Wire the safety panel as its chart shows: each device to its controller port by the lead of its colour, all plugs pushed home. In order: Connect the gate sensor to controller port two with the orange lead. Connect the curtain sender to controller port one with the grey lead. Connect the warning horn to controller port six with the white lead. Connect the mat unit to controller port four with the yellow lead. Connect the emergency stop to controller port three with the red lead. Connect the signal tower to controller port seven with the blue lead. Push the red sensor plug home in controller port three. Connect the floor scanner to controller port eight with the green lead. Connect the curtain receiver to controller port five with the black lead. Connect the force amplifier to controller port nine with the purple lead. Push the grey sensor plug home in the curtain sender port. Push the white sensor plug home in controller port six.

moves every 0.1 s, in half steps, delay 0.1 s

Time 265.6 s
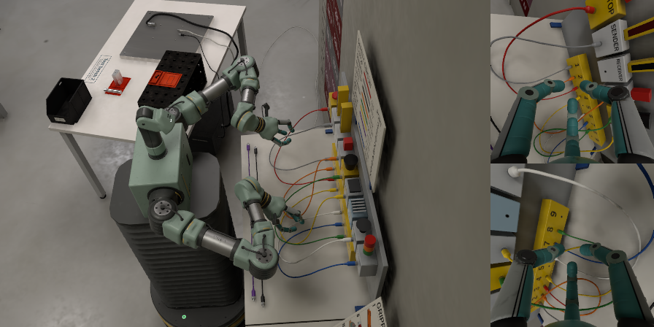C552 R501893479568569475435572524028t500478647i519511646m481511647e473848425 L498873575566570527564428528028t500522647i519489647m481489647e460829628

R450518411500548502500e498382500 L455550569502454500500
R452524407498550500500e494420498 L461554567502452500500
R452522407498550500500e492446494 L463554567502452500500
R452524409498548500500e488472486 L461556569502452500500
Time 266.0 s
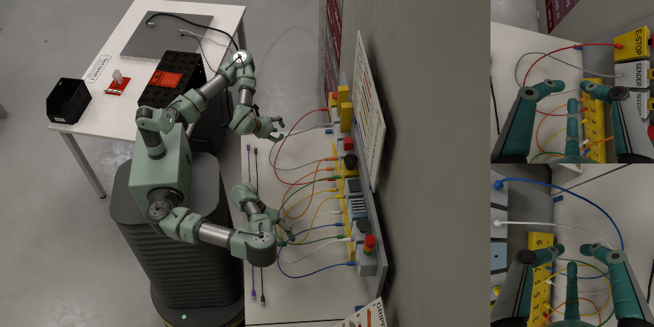C552 R492897463558569457444572541028t500478647i519511646m481511647e472832425 L491883588555570545554428544028t500522647i519489647m481489647e458825629

R452520411498548500500e486478478 L455554569502454498500
R452522411498548500500e483494470 L449556569502454500500
R452522411498548500500e481496466 L443556569502454500500
R454522411498548500500e477502458 L439554569502452500500
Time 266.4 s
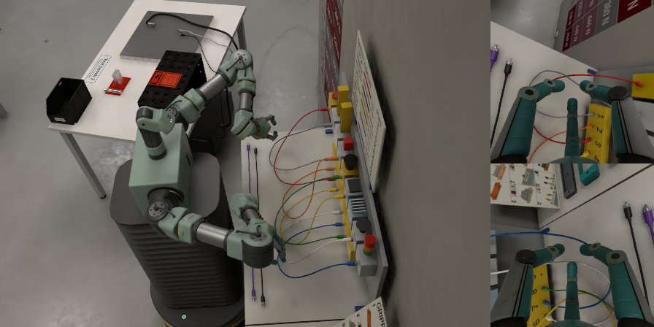C552 R483901447543569441459573555028t500478647i519511646m481511647e469829420 L482893601541569560539428557028t500522647i519489647m481489647e458825631

R454522409498548500500 L439554569504452498500
R454522411498546498500e467516445 L441556569502452500500
R454526421498544498500e469524449 L447558559502454500500
R455534437498542498500 L451560543502458500500e498546512
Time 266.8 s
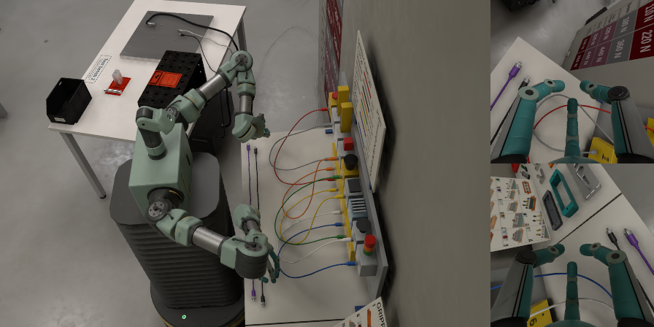C552 R475906430525568431477574564028t500478647i519511646m481511647e464830411 L471903614522568570521427565028t500522647i519489647m481489647e456829634

R461546465498538500500 L458564513502464498500e518552488
R464558493498532500500 L464570483502468500500
R468568517498528500500 L471574455500472500500
R469574533500524500500 L473576439500476500500
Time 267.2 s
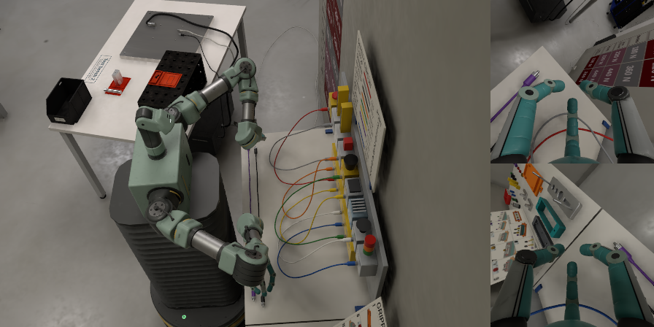C552 R468916427510567426491575566028t500478647i519511646m481511647e466837413 L464916613507567574506425566028t500522647i519489647m481489647e462838628

R473566535500520500500 L475568440500480498500
R477554532500516500500 L477554450500484498500
R484532520 L485532468500490500500
R490514510
